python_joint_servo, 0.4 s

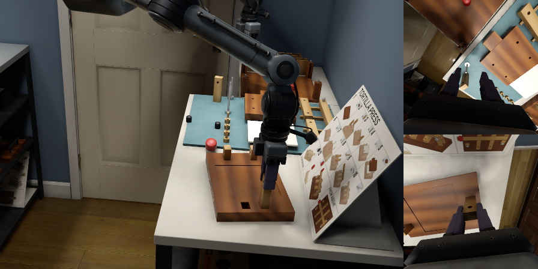R joints 85 31 -123 46 -61 21 -89, 607 -410 106, -1 0 -100, 34 -94 0, 29. L joints 99 63 -114 117 -74 -3 5, 401 329 199, -1 0 -100, 67 -75 0, 44. Torso joints 686. Base. Camera 694 -1494 759, -21 87 -45, 96 26 5
right.servo_j([1.489, 0.541, -2.151, 0.797, -1.062, 0.367, -1.551])
right.gripper.move(0.029)
left.servo_j([1.732, 1.095, -1.989, 2.046, -1.297, -0.053, 0.086])
left.gripper.move(0.044)
torso.move(0.686)
base.move(0.000, 0.000, 0.000)

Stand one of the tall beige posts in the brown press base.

right.servo_j([1.455, 0.546, -2.143, 0.808, -1.029, 0.344, -1.538])
right.gripper.move(0.000)
left.servo_j([1.735, 1.100, -1.989, 2.051, -1.301, -0.052, 0.085])
